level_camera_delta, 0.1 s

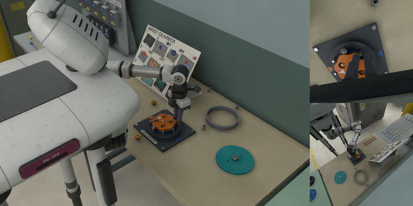R 90 912 1066, 0 100 0, 52 0 -86, 14. Base. Camera 998, -1 62 79, 100 2 0

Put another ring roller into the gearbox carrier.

R500508500500500500486 B500500500
